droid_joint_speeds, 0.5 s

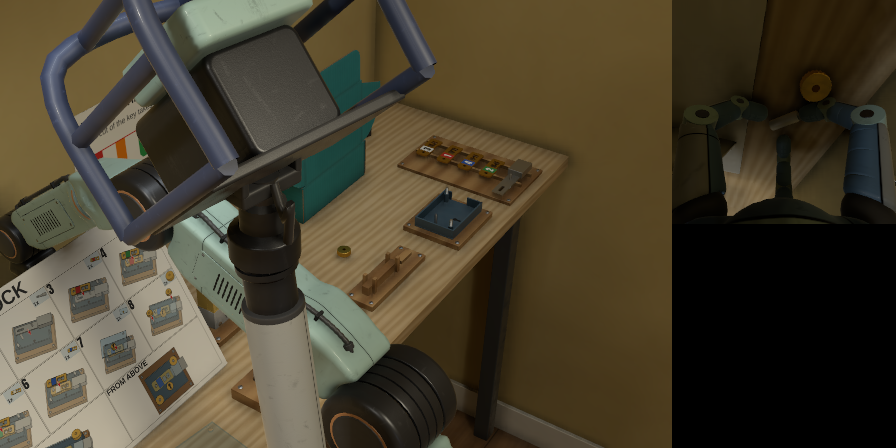R joints 1 52 67 -2 56 11, 609 -23 1, -4 -2 -100, 98 -21 -3, 39, tips 0 -28 133, 23 13 132, -24 14 132. Torso joints 285. Base. Camera -445 703 1101, 47 -67 -57, -82 -58 0

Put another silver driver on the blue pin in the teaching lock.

[-0.02, 0.01, -0.02, 0.06, -0.05, 0.04, 0.81, 0.000, 0.011, -0.002, -0.013, -0.007, -0.006, 0.012, -0.006, -0.004, 0.000, 0.000, 0.000, 0.000]
